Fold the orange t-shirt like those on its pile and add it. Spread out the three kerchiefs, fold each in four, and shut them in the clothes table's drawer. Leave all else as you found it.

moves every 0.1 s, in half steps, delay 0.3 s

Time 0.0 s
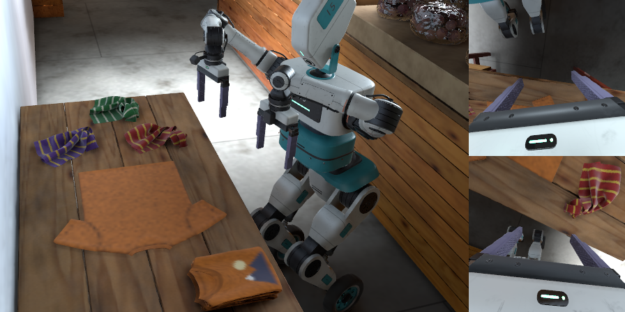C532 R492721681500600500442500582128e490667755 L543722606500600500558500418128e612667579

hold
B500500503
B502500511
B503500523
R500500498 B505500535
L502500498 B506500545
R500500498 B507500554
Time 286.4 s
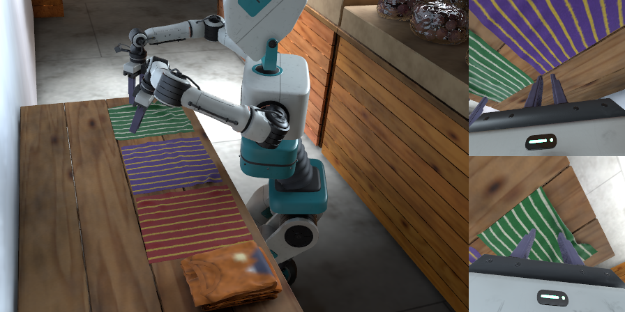C532 R413750747493600502537500593059e489678768 L426738667467594506485501401021e466660591

R477508492498472506500 L528482450501468488500e514482469
R477510494500472504500 L528482448501470488505e515482467
R477512492500472504500 L528484446501470488500
R479514492500472506495 L528486446501470488505
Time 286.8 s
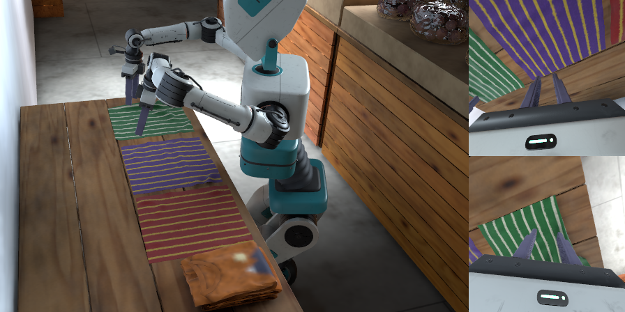C532 R408750745490599501515501599053e487679766 L432734657475597501504502400031e469657584

R483516493500474506500 L524486450501468488500
R485516493500474506497 L520490454501470488505
R489516491500476504500e498542504 L515494463501474490500
R496512496500484502500e503564510 L512496473501480492500
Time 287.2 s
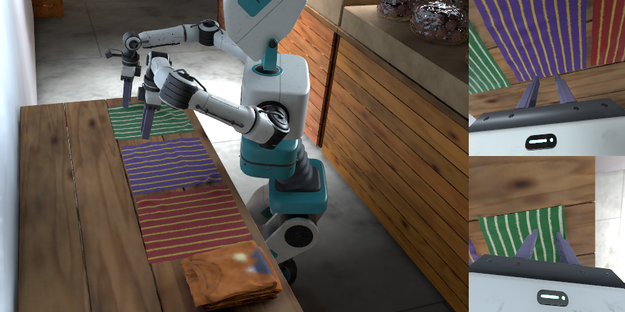C532 R403753743486599498493501600048e485682764 L438731645484599497527502404041e472655575

R500506506e505540508 L508498479499482492500
Re502508502 L505500486500488494500
Le502498498
hold
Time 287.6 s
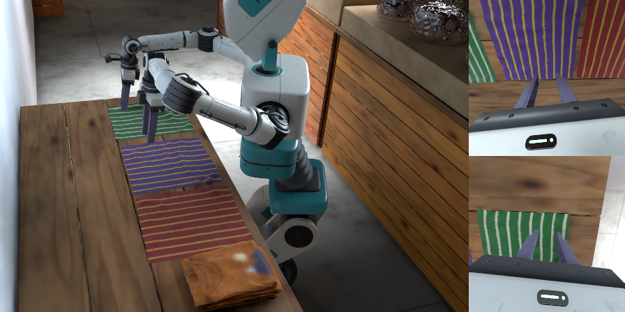C532 R402756742485599496478500598045e485690765 L441729638491600496544500410046e474655570

hold
hold
hold
hold
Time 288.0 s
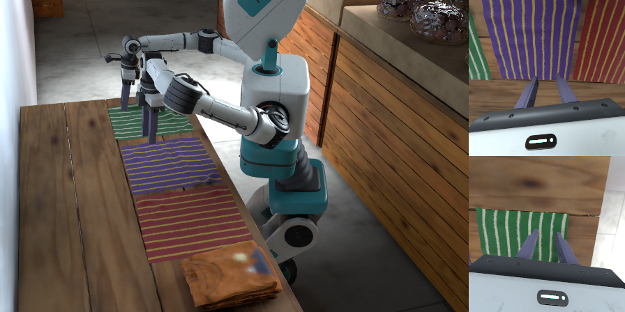C532 R402756742484599496479500598045e485690765 L442729637493600496548500412046e474655570

R502498500
hold
hold
R498508500500508502500
R498518500498514502500
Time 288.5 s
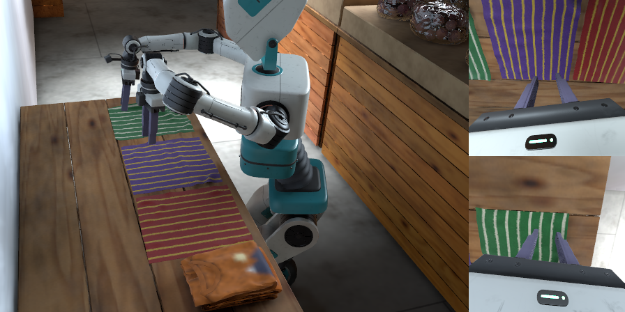C532 R402756742484599496479500598045e485690765 L442730637493600496548499412046e474655570

R500522500498514500500
R498520500500514500500
R498520500500516502500
R498520500500516502500
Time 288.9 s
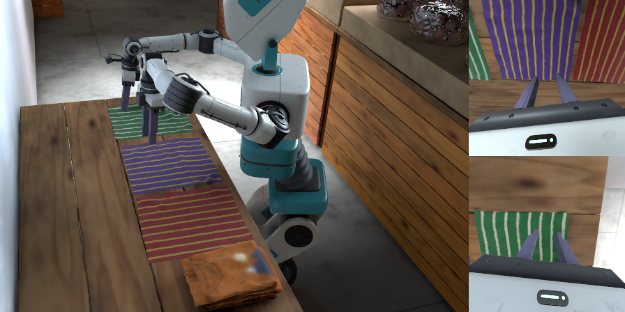C532 R402758742483599497485501599045e485691766 L442730637493600496547499412046e474655570

R500512500
hold
R500500500
hold
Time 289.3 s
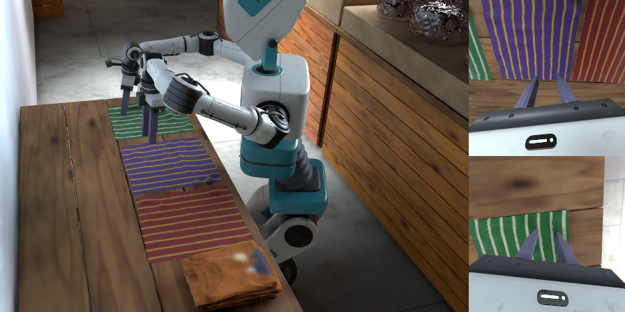C532 R401762743482598499495500600045e485692766 L442730637493600496547499412046e474655570

hold
R500504500
R500506500
R500508500
R500508500
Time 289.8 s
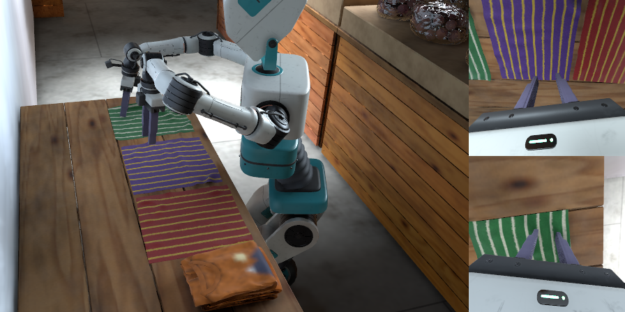C532 R401762742482598499496500600045e485692766 L442730637493600496547499412046e474655570

R500510500
R500512500500500500493 L500500500
hold
hold
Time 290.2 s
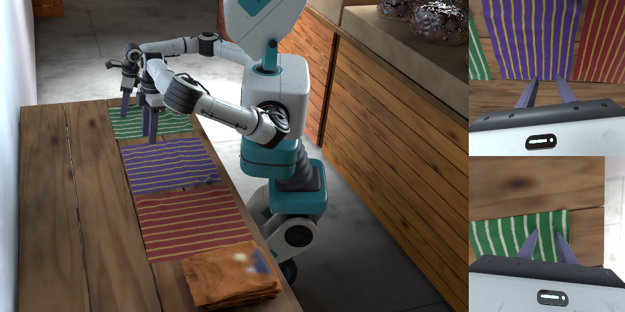C532 R401763742482598499496500600045e485693766 L442729637493600496547500412046e474655570

R502512500498500498490
R502510498
hold
R502510498498500500494
